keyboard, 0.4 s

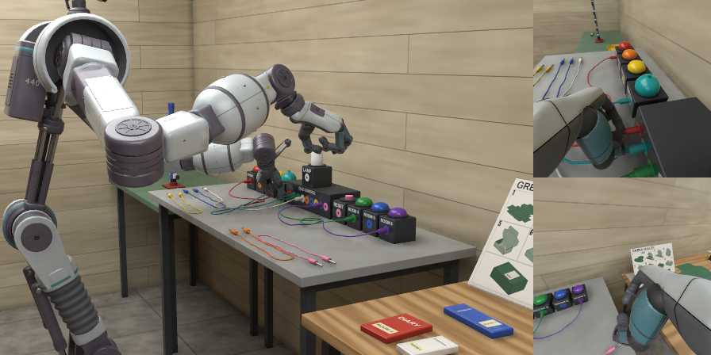R 156 248 1751, 11 88 46, 97 0 -23, 10, tips 24 37 133, 26 80 135, 9 54 92. L 52 521 2508, 48 87 9, 52 -21 -83, 0, tips 20 -50 132, 28 -64 135, 9 -55 82. Base. Camera 553, 0 17 98, 100 1 0

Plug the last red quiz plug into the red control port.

R> x1 L> a11 s5 thumb 0 -1 -1 index 0 1 -1 B 1 0 0.0
